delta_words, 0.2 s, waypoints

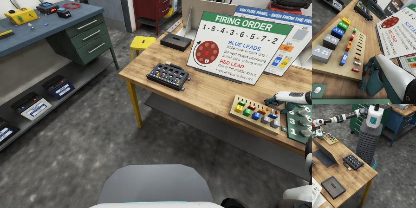R 605 533 351, 0 100 0, -68 0 74, 6, tips 18 31 106, 18 61 108, 7 44 65, -9 40 59, -21 40 53. Base. Camera 531, 0 81 59, 100 0 0

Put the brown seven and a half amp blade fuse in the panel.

R right 1 up 8 away 1 tipaway 0 close 6t501503499i500496498m500500498r499501499l500500500 B500500500
